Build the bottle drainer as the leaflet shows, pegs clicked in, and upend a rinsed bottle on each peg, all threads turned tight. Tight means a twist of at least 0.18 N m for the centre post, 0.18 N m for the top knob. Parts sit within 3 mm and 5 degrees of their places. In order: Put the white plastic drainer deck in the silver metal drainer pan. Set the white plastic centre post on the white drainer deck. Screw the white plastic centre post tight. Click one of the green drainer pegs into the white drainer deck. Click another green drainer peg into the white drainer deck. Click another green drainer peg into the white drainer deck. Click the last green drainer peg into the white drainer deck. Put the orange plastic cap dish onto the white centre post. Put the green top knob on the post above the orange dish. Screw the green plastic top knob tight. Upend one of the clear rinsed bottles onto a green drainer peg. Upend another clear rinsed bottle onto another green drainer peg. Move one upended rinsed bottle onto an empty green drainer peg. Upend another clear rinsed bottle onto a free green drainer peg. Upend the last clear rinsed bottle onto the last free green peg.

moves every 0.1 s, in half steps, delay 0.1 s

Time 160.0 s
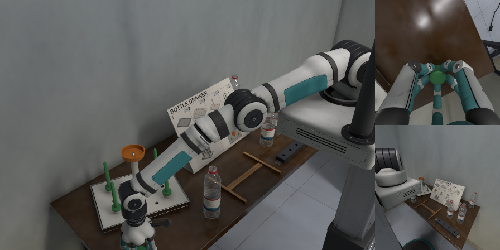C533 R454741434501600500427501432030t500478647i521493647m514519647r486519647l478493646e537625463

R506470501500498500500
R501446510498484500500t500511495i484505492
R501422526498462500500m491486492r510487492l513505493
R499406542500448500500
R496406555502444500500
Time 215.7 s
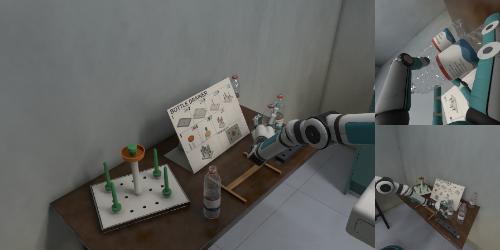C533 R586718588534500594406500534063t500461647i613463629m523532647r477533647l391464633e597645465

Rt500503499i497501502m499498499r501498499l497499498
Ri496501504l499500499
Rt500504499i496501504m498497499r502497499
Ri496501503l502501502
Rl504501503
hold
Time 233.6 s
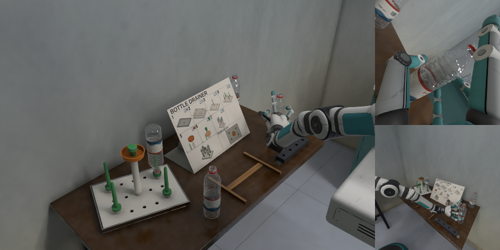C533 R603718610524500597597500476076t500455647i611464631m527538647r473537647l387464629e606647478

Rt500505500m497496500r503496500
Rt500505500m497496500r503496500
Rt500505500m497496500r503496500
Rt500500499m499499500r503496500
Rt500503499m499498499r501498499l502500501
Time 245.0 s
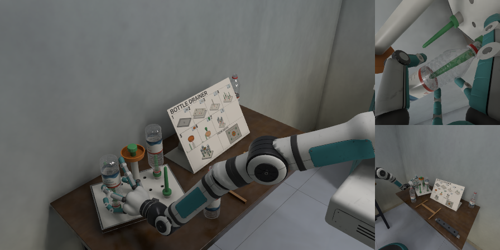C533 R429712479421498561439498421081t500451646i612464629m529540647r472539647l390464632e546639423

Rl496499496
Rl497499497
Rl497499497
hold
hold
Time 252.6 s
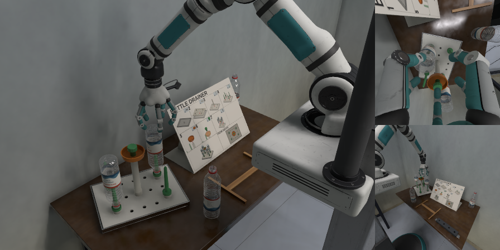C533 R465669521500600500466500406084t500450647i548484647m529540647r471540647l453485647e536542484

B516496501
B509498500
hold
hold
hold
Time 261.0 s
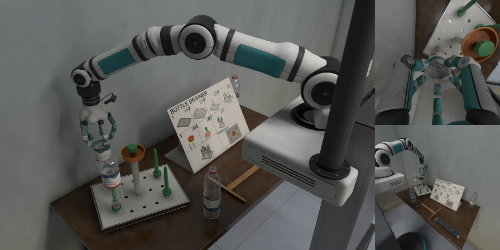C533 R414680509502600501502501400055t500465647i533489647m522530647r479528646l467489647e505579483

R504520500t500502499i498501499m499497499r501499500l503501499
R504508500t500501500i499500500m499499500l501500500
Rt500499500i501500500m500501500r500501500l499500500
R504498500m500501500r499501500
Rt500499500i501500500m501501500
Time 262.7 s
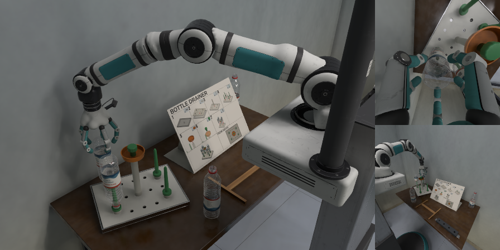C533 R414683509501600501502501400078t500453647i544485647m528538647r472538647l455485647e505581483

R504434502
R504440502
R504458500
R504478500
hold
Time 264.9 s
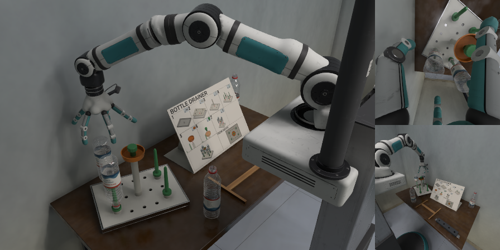C533 R419671512502600500498500400144t500422647i609464632m547565647r452566647l388464629e509570484

R547484539509516529500t500504500m494491500r506492500
R549478537510516533500t500504500m494491500r506492500
R553468538512516537500t500506500m494491500r506491500
R555454542515518543500t500507500m494491500r506491500
R558444548517520546500t500508500m497497500r506492500
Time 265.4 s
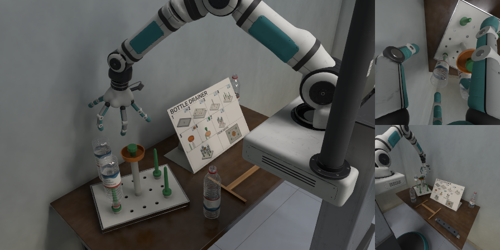C533 R430668523476597510483506402117t500431647i610464632m538552647r461553647l387463629e523548486

R557436554518520550500t500508500m497497500r502497500
R549432559520520554500t500508500m498497500r502497500
R538432570523522556500t500497500m499499500
R525436580523520556500t500498500i501500499m498497500r503497500l503501503
R512444589525520556500t500502500i503499497m499499500r501499500l499500500
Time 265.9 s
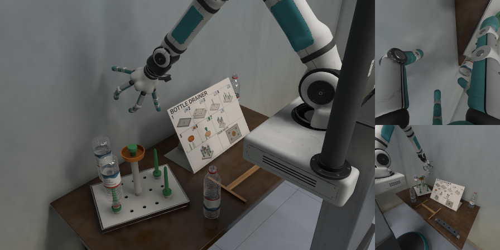C533 R442650539438571534460509409100t500441647i610464632m534547647r466546647l387463629e543531484

R503456594527520555500
R501470598529518555500t500505500l499500499
R513482597529518555500t500502499i503499497m498498499r501499499l501500500
R538490580526516547500t500501500i504499496m500500499r499501500l499499499
R555490556521514538500t500501500r500501500l497499497
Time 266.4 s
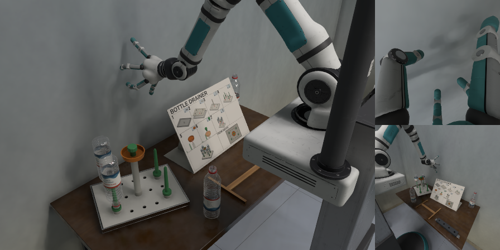C533 R444638565421522558442504419096t500443647i610464632m533545647r468545647l389464631e539539496

R554490528513510525500m501501500r499501500
R539492510508506513500i502499498l498500498
R520496502
Ri503499497l498499498
hold
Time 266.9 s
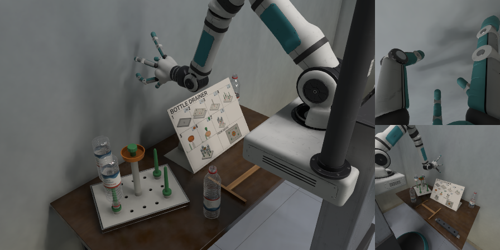C533 R455635573424500565435500424096t500444647i610464631m533546646r467545647l389464631e538544502

hold
Rl499500499
hold
B499498500
B498493500
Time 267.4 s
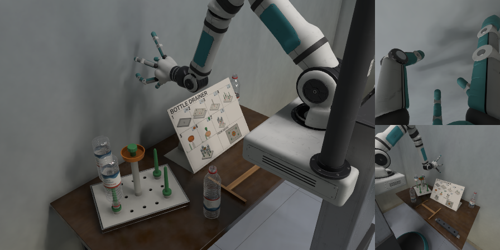C533 R455635573424500565435500424096t500444647i611464631m533546646r467545647l387464629e538544503

B497486500
B495480500
B493474500
B492468500
B490462500
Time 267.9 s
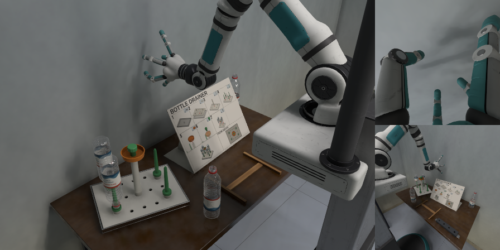C533 R464635579424500565435500424096t500444647i611464631m533546646r467545647l387464629e545544507

B489457499
B488453499
B487449500
B485445500
B485442499
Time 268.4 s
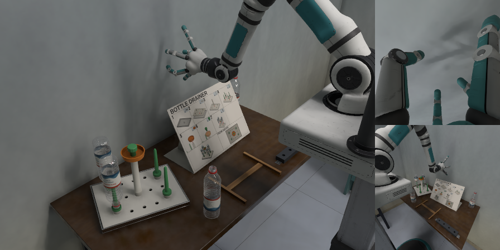C533 R486635593424500565435500424096t500444647i611464631m533546646r467545647l387464629e567544521

B484440499
B484438500
B484437500
B484437499
B483437499
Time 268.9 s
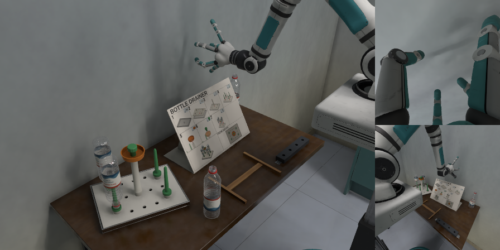C533 R517635612424500565435500424096t500444647i611464631m533546646r467545647l387464629e596544539

B484438500
B485440500
B485442500
B485445499
B487449499
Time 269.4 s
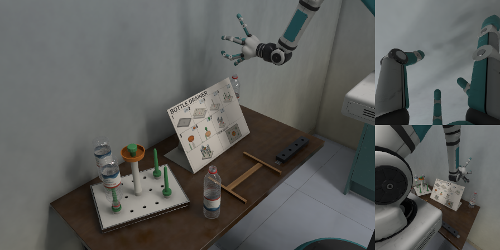C533 R546635630424500565435500424096t500444647i611464631m533546646r467545647l387464629e626544557

B488453500
B489458500
B490463500
B492468500
B493474500
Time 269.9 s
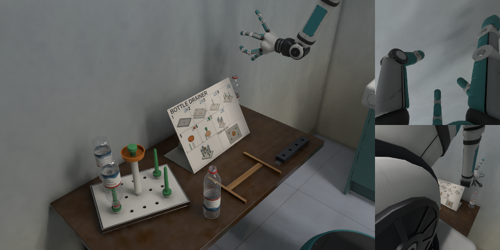C533 R567635643424500565435500424096t500444647i611464631m533546646r467545647l387464629e648544571

B495480500
B497486500
B498493500
hold
hold
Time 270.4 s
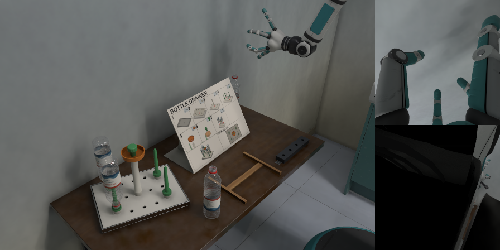C533 R575635648424500565435500424096t500444647i611464631m533546646r467545647l387464629e657544576

hold
hold
hold
hold
R504502500
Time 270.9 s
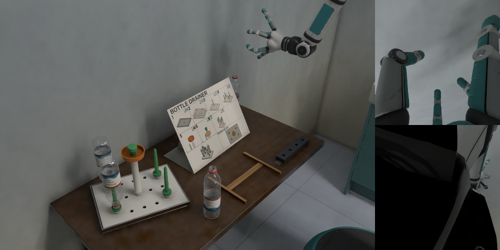C533 R574635647424500565435500424096t500444647i611464631m533546646r467545647l387464629e657544576

R504510500e500514500
R502520500e500524500
R504528500e500532500
R504534500e500538500
R504544500e498546502
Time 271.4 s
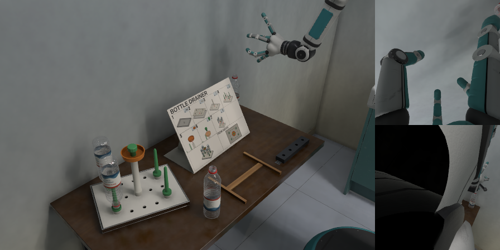C533 R574641647424500565435500424096t500444647i611464631m533546646r467545647l387464629e657549576

R502550502e495550505
R502546502e496548504
R504542500e498544502
R506540499e498542500
R504536500e500540500
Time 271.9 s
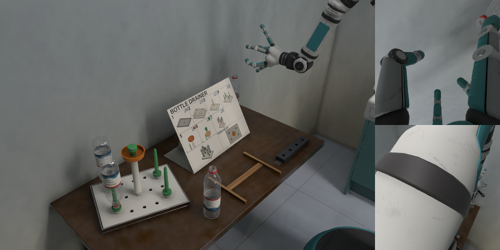C533 R574654647424500565435500424096t500444647i611464631m533546646r467545647l387464629e656561577

R504536500e500540500
R504536500e500540500
R504540500e498542500
R502538500e500542500
R502538500e500542500
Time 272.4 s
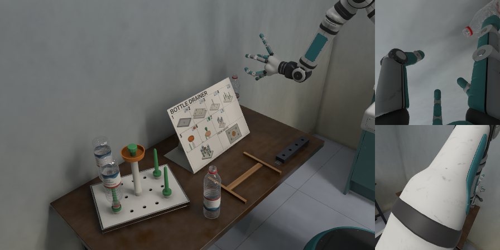C533 R574665647424500565435500424096t500444647i611464631m533546646r467545647l387464629e656572577

R504540500e498544502
R504540500e498542502
R504536500e500540500
R502536500e500540500
R502536500e500540500
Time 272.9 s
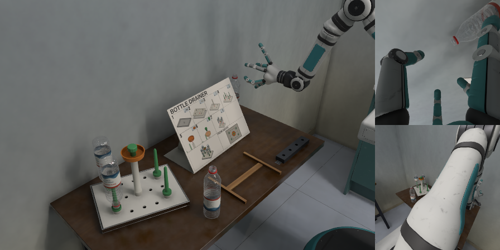C533 R574677647424500565435500424096t500444647i611464631m533546646r467545647l387464629e656584577

R504538502e500540500
R504538502e500542500
R504540500e500544500
R502540500e500544500
R502542500e498544500
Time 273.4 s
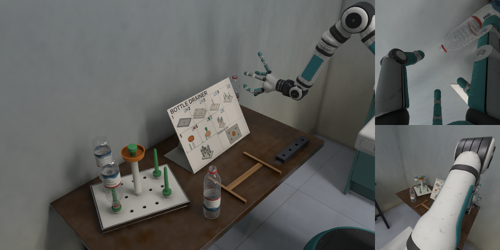C533 R574688647424500565435500424096t500444647i611464631m533546646r467545647l387464629e656595577

R504540500e498542502
R504536500e500538500
R504534500e500538500
R502532500e502536498
R502526500e505534495
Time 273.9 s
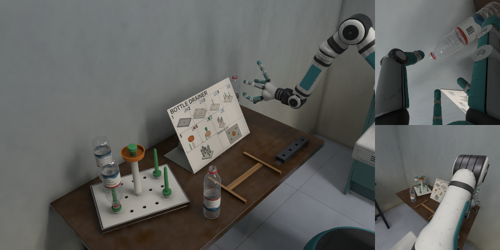C533 R574699647424500565435500424096t500444647i611464631m533546646r467545647l387464629e656606577

R504518500e504524496
Re502512500
R502500502
hold
hold
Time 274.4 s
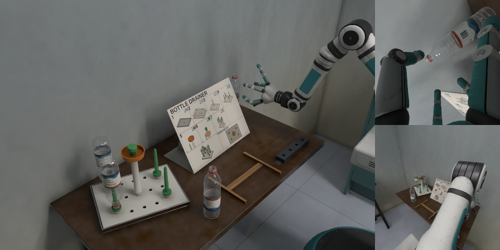C533 R574702647424500565435500424096t500444647i611464631m533546646r467545647l387464629e657611576

hold
hold
R502512500
R498528500500502500500
R492548501500506500500
R490562501500508502500
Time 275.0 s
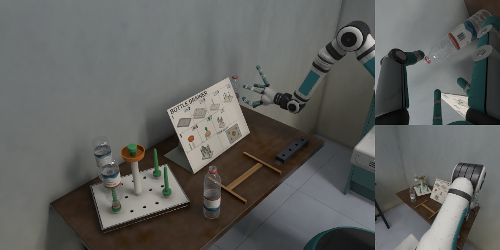C533 R574706648425500566434500425096t500444647i611464631m533546646r467545647l387464629e655614577

R494554501500506502500
R498534500500504500500
R500516500
hold
hold
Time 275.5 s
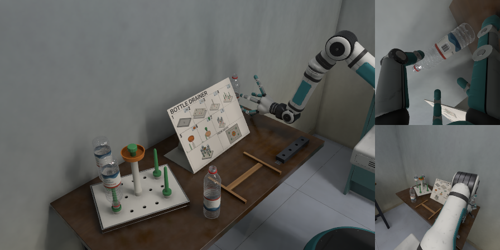C533 R572718648428500569431500428096t500444647i611464631m533546646r467545647l387464629e648623580

hold
R497498512
R489498527t500502500i502499498m499498500r501499500
R479498541t500505500m497496500r503496500
R469496548t500505500
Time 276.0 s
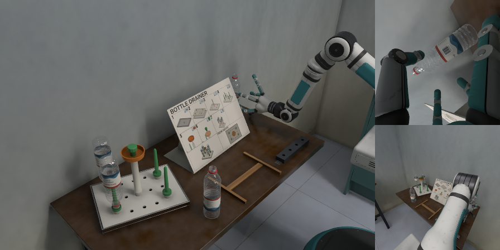C533 R569718652428500569431500428094t500445647i611464631m533545646r467545647l387464629e648624581

R464496551t500505500i501500499m497496500r503496500
R461498547t500502500m499499500r501499500l501500500
R468498536t500503500i499501501m499498500r502498500l503501503
R476498523t500501500i501500499l500499500
R489496511t500503500i501500499m499498500r502498500l501500501
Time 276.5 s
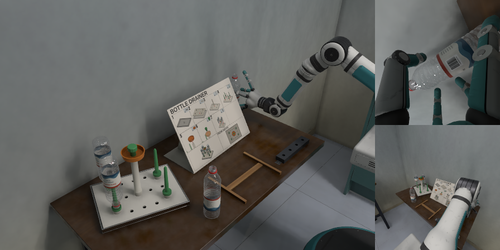C533 R559717664428500569431500428084t500451647i610464632m530541646r470541647l388464630e646631585

Rt500500499i503499497m499499500r500499500l499500499
Rt500499500l499500499
Rt500502500m499499500r501498500
Rt500504500m497496500r503496500
Rt500505500r503496500
Rt500505500m497496500r503496500
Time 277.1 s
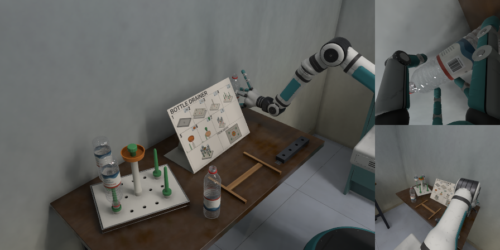C533 R558717665428500569431500428079t500453647i611464631m528539646r472538647l387463629e646632585

Rt500505500m497496500r503496500
Rt500505500m497496500r503496500
Rt500505500m497496500r503496500
Rt500505500m497496500r503496500
Rt500499500m497496500r500499500
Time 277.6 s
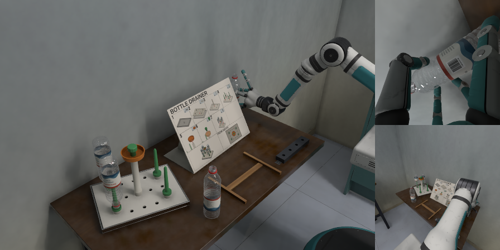C533 R558717665428500569431500428064t500461647i611464631m524533647r476533647l387463629e646632585

Rt500502499i502499498m499499500r501498499
Rt500503499i500500499r502497499l503501503
Rt500505499i499500501l505501504
Rm500499499
Ri499500500m500498499
Rt500503499r501497499l503501503
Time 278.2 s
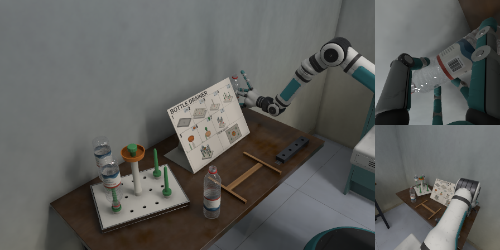C533 R558717665428500569431500428062t500462647i609465633m523532647r477532647l392465633e646632585

R502496500
R502482500i497501502
R502460500l499500499
R500432502
R495408505
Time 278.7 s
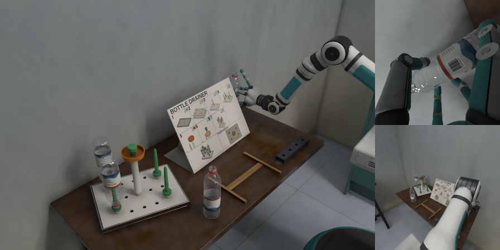C533 R558714665428500569431500428061t500462647i606465634m523532646r477532647l394465635e647629584

R487398506
R478394505
R470394501
R468396498498500502500
R465398492487500512500
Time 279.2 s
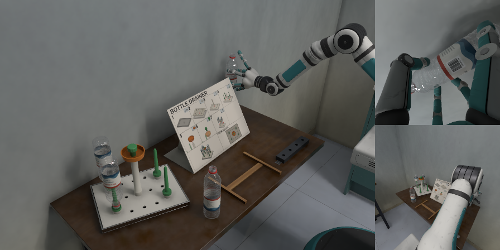C533 R553687666428500569431500428061t500462647i605466635m523532646r477532647l395466636e654614577

R460398487478500523500
R455404477473500527500
R454410467469500530500
R452416453467500532500
R449424444466500534500
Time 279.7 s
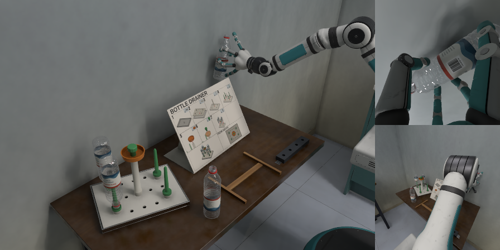C533 R540660661428500569433472431061t500462646i605466635m523532646r477532646l395466636e657606568

R448432436466500534500
R449440427466500534500
R451448421464500534500
R450456415464500534500m499499500r500497500
R452464413466500534500
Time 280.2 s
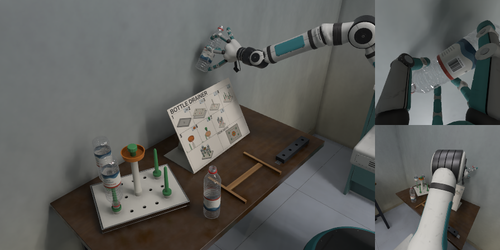C533 R525643642428500569450431448061t500462646i605466635m523532646r477532646l395466636e656603558

R453470411466500534500
R453476409466500534500
R453482407466500534500
R453486405466500534500
R455488405466498534500
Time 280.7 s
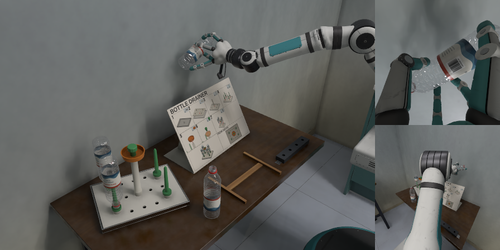C533 R511636617428500570477406476061t500462646i605466635m523532646r477531647l395466636e650604548

R455494405464498534500
R455498407462496535500
R455506407460490533500
R457508406457486529500
R457514408453484528500
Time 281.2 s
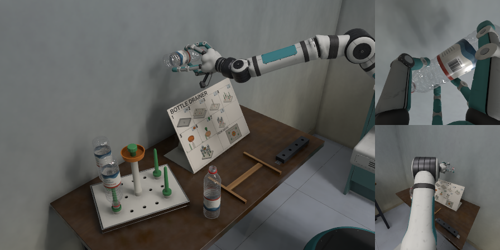C533 R497636590426502567509401512061t500462646i605466635m523532646r477531647l395466636e643609539

R455520411449480526500
R454530413446478522500
R456534417444478521500
R456542419444478517500
R457546422443478511500
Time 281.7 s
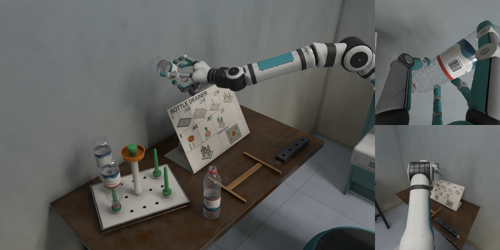C533 R484644565414512549523424561061t500462646i605466635m523532646r477531647l395466636e638614534

R457554426442478507500
R460556430446480504500
R465554442454482501500
R472548453462486498500
R475544459468488498500
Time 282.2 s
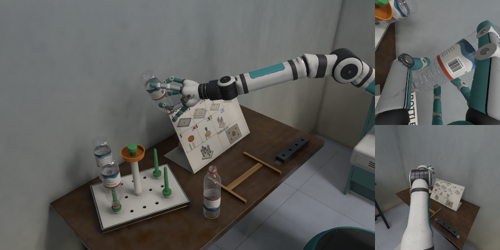C533 R471659544406526523513466593061t500462646i605466635m523532646r476531647l395466636e631624532

R480536464476490499500
R485532472480494498500
R487530475482496498500
R487530475484496498500
R487528475484496498500
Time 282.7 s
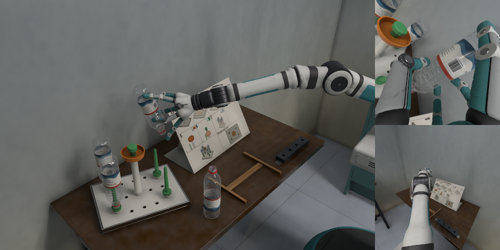C533 R464670534406532509506490599061t500462646i605466635m523532646r476531647l395466636e625636531

R489526477486496498500
R494518485490498499500
hold
R506496497
Rm500498499r502498499
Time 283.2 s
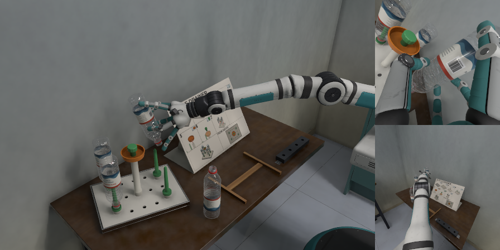C533 R461677529406534503504500600061t500462646i605466635m523532646r476531647l395466636e622644531

hold
R510490497
R515476490
R526454481500500504500
R535436472501500506500
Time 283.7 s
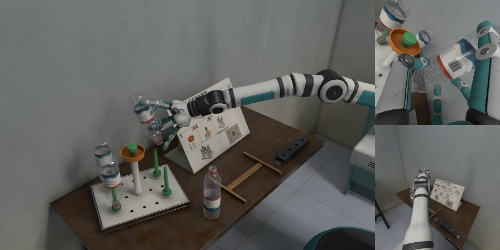C533 R462674528406534503503500600061t500462646i605466635m523532646r477531647l395466636e623641530

R534432466501500506500
R530438466501500508500
R527446469499500508500
R518454466499500510500
R506468465501500512500
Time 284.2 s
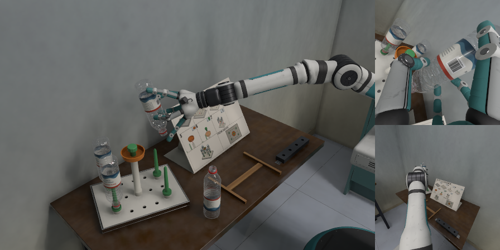C533 R469658520404528503503500600061t500462646i605466635m523531646r477531647l395466636e630626527

R496480464501500512500
R492486467499500512500
R490502481499500512500
R485520496500500514500
R484528500500500514500
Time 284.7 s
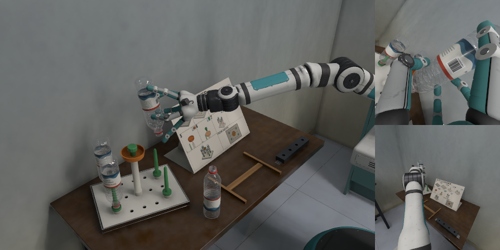C533 R467653511402517503503500600061t500462646i605466635m523531646r477531647l395466636e629628523

R485532506501500512500
R494536521501500510500
R500542536499500510500
R505544546499500510500
R508554553501500510500m500499500r500497499
